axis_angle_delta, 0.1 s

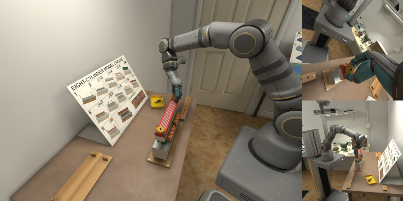R 448 29 171, 1 -1 -100, -79 61 -1, 21, tips 12 23 104, 20 57 105, 5 57 104. Base. Camera 151 532 521, 55 -63 -54, -76 -65 -1

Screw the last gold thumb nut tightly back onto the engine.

position: 0.0 0.0 0.1; rotation: 0.01 0.00 -1.00 41.0; gripper: 0.6; thumb: 0.1 1.3 -0.4; index: -0.1 -0.7 -0.2; middle: 0.0 -0.5 -0.2
base: 0.0 0.0 0.0
